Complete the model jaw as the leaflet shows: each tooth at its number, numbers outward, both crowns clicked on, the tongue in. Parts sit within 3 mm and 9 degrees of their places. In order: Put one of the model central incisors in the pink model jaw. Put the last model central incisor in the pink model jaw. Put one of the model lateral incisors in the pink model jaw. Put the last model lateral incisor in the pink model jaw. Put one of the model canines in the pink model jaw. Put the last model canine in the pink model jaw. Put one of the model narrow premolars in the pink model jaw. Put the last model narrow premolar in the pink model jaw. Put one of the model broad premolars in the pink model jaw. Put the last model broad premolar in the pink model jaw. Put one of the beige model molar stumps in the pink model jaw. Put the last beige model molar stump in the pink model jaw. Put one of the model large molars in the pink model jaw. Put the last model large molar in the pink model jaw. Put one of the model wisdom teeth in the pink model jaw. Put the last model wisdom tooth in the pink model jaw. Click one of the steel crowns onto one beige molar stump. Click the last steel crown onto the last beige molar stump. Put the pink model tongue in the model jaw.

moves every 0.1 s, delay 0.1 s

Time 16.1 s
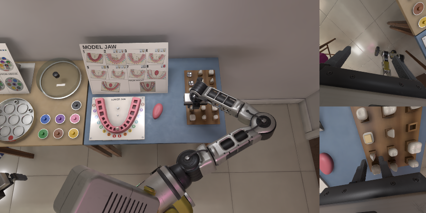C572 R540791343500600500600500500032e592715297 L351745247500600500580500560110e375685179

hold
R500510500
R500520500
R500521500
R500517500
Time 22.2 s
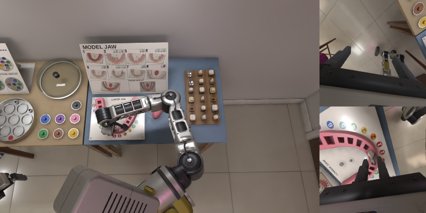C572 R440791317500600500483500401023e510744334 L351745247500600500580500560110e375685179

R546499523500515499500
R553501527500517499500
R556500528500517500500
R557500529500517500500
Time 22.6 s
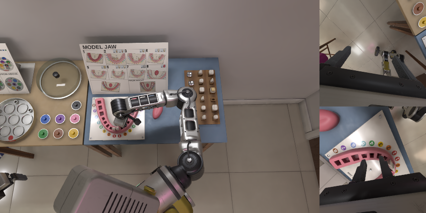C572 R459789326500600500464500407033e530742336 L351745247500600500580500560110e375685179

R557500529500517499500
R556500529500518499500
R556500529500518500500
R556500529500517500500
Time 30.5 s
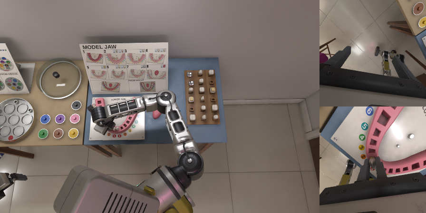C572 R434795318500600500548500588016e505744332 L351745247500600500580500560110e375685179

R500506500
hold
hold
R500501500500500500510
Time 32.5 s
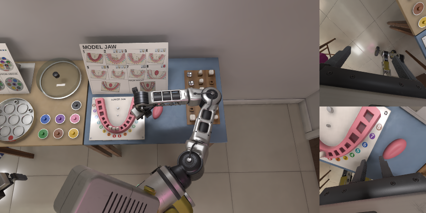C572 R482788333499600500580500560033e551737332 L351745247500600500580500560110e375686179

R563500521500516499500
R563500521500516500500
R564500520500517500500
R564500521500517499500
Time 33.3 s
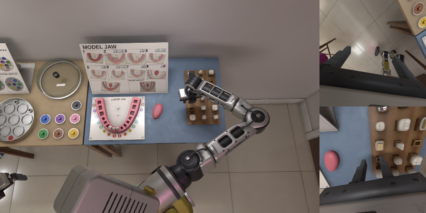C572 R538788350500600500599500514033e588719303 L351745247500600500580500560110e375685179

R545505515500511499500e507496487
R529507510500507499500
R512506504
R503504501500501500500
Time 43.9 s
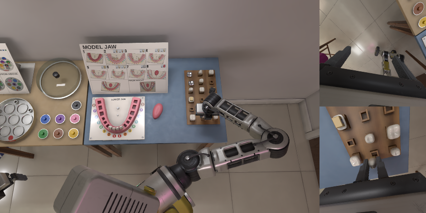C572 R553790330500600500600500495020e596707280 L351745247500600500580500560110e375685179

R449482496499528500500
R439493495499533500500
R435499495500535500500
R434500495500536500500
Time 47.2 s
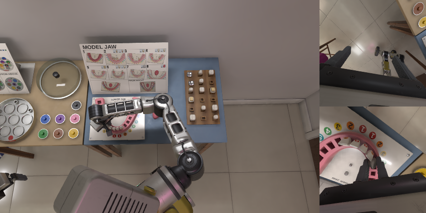C572 R430797321500600500429500430020e501747330 L351745247500600500580500560110e375685179

R500502500500500500510
R500502500500500500508
hold
hold
R500495500
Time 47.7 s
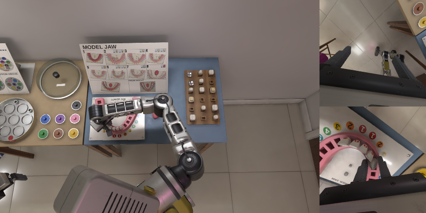C572 R430798321500600500429500430028e501748330 L351745247500600500580500560110e375685179

R500487500
R503476501
R507464504500501500500
R517462511500503500509
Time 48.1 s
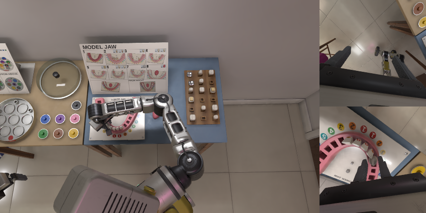C572 R430792321500600500429500430028e501745331 L351745247500600500580500560110e375685179

R531472519500506499500e531478514
R544485526500508499500e544482514
R551494530500509500500
R553499532500509500500
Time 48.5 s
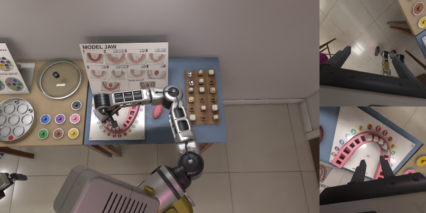C572 R443780329500600500423500436037e514737336 L351745247500600500580500560110e375685179

R554501532500510500500
R554500532500510499500
R554500532499510499500
R554500533500510500500
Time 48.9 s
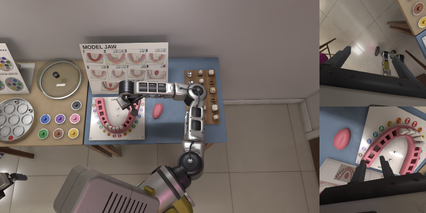C572 R467780343500600500415500448037e538736336 L351745247500600500580500560110e375685179

R554501533500509500500
R554500532500509499500
R554500532500510499500
R554500532500510500500
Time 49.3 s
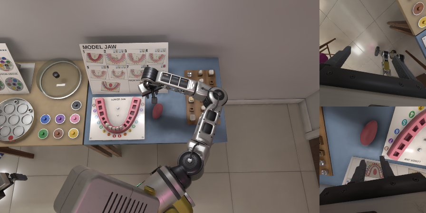C572 R491780357500600500408500461037e557733330 L351745247500600500580500560110e375685179

R554500533500510500500
R553500533500510500500
R553500532500509499500
R554500532501509499500
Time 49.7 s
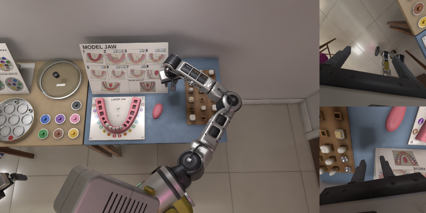C572 R515780371499600499403499475037e569730324 L351745247500600500580500560110e375685179

R554500533501510500500
R554501532501510500500
R553504532500510499500
R546512528500508499500
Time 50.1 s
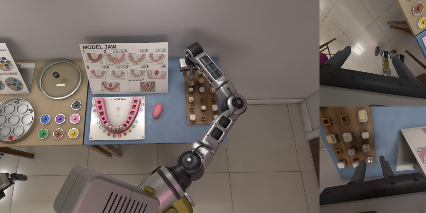C572 R539780385499600500401499490037e572729321 L351745247500600500580500560110e375685179

R534522521501506500500
R521525513501504499500
R509521506
R501513502
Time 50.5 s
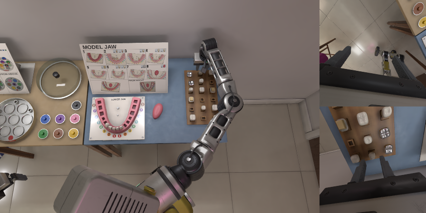C572 R555788394500600500400500500037e569731323 L351745247500600500580500560110e375685179

hold
R499501500
hold
hold
R500510500
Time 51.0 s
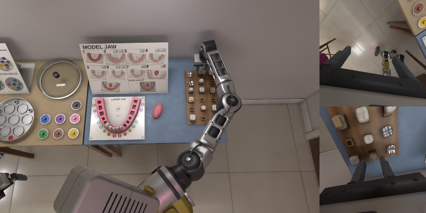C572 R555791395500600500400500500037e568732324 L351745247500600500580500560110e375685179

R500520500
R500522500
R499518501
R499510500
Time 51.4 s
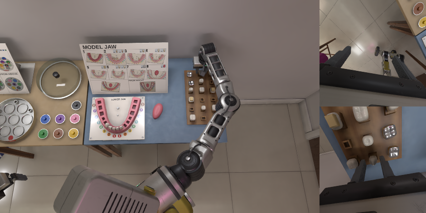C572 R555798395501600500400501500037e568734324 L351745247500600500580500560110e375685179

hold
hold
R501500500500500500463
hold
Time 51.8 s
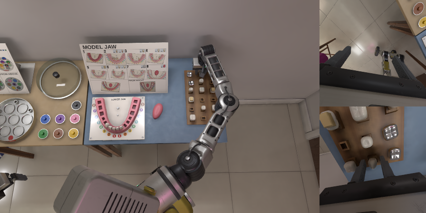C572 R555800395500600500400500500037e567735324 L351745247500600500580500560110e375685179

R500500500
hold
hold
hold
R500491500
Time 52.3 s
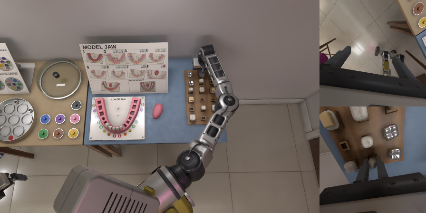C572 R555800395500600500400500500020e567735324 L351745247500600500580500560110e375685179

R499480500
R494466496500502500500
R485459489500503501500
R471466478500506500500
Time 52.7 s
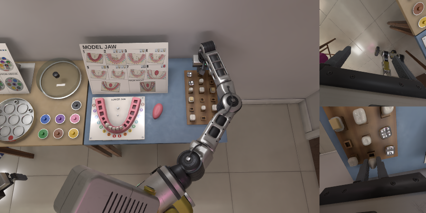C572 R553789394500600501400500502020e569732323 L351745247500600500580500560110e375685179

R458479469499509500500
R450491464499511500500
R447498461499512501500
R446501460499512501500
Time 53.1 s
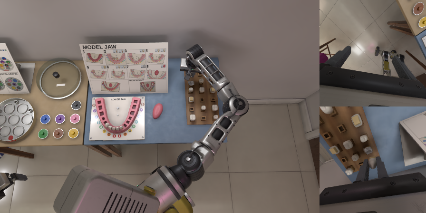C572 R534781380501600501401501516020e574729320 L351745247500600500580500560110e375685179

R445501461499512501500e493501506
R445501461499512500500
R445501461500512500500
R446501461500511501500
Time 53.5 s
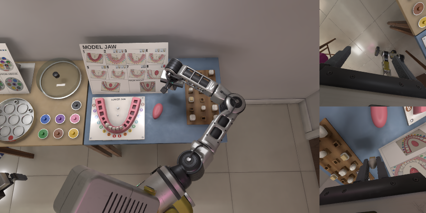C572 R511781363501600500406501533020e571730322 L351745247500600500580500560110e375685179

R446500461499511501500
R446500461499512500500
R446500461500512500500
R447501461500512500500e456510516
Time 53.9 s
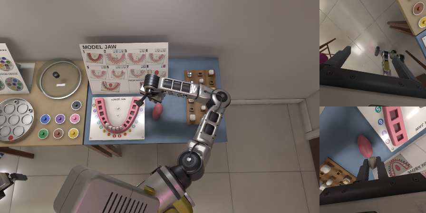C572 R487781346501600501413500549020e559735329 L351745247500600500580500560110e375685179

R447501461499512501500e450507514
R447500461499512501500
R449501463500511500500
R458503470500509500500
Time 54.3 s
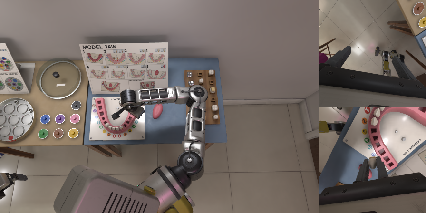C572 R463782329500600500423500564020e537739336 L351745247500600500580500560110e375685179

R469506477500507501500
R484506488500504501500
R495504496
R499502500
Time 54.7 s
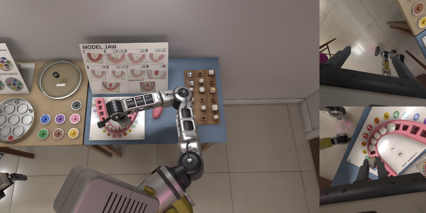C572 R452784321500600500429500570020e521742336 L351745247500600500580500560110e375685179

hold
hold
hold
R500508500
R500516500
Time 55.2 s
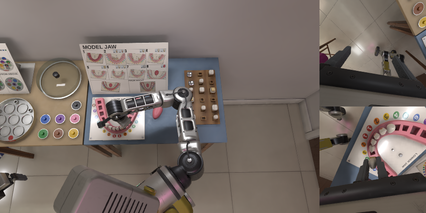C572 R452784321500600500429500570020e521742336 L351745247500600500580500560110e375685179

R501519500
R500518500
R500517500
R500515500
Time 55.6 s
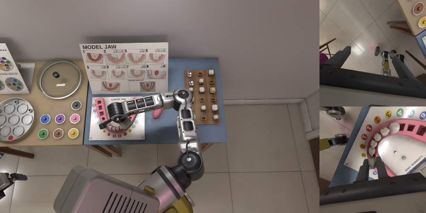C572 R452791321500600500429500570020e522745335 L351745247500600500580500560110e375685179

R500513500
R500510500
R500506500
hold
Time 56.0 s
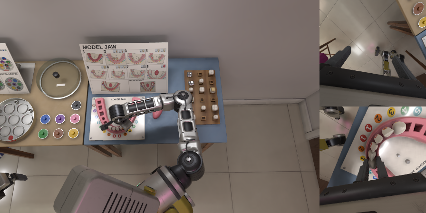C572 R452797321500600500429500570020e523748334 L351745247500600500580500560110e375685179

hold
R500501500500501500510
R500501500500501500508
hold
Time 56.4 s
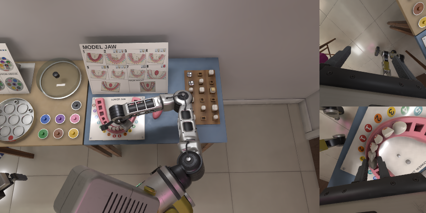C572 R452798321500600500429500571028e523748334 L351745247500600500580500560110e375685179

hold
R500496500
R500488500
R503480500500499500500
R508475501500498500500
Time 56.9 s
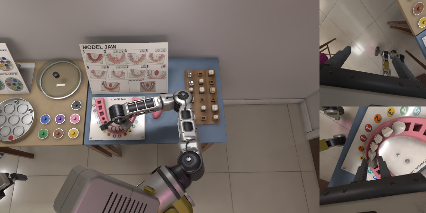C572 R452796321500600500429500571028e523747334 L351745247500600500580500560110e375685179

R520479502500496500510
R537489503500493500500
R551497505500490500500
R559500505499489499500
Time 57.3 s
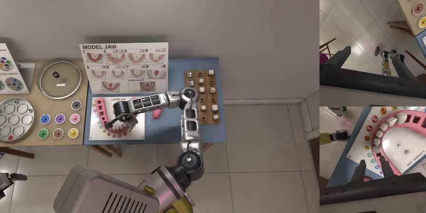C572 R461787321500600501425499566038e531743335 L351745247500600500580500560110e375685179

R562501505499489499500
R563500505500488500500
R564500505500488500500
R563500505500488499500
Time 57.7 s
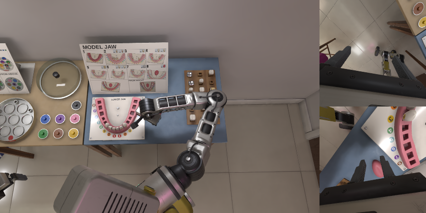C572 R488787324499600500414499552038e560737328 L351745247500600500580500560110e375685179

R563500506500488499500
R563500506500488499500
R564500505500488500500
R564500505500488500500e532465441
